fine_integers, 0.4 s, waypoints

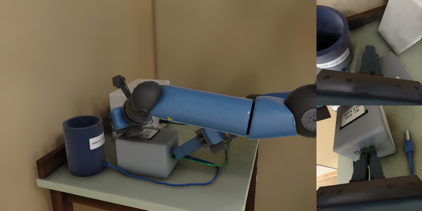R 539 114 52, 82 19 -54, -1 -94 -34, 10. L 713 116 103, 64 -52 -57, -64 -77 -1, 0. Base. Camera 310 822 421, 36 -88 -31, -93 -36 -4
53877,11393,5165,-25080,2436,-13008,1030,71307,11568,10257,23950,-8664,12531,0,0,0,0

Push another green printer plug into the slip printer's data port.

54309,11367,5323,-24997,2594,-13188,0,70909,11474,9745,24040,-8719,12262,0,31,-44,-1
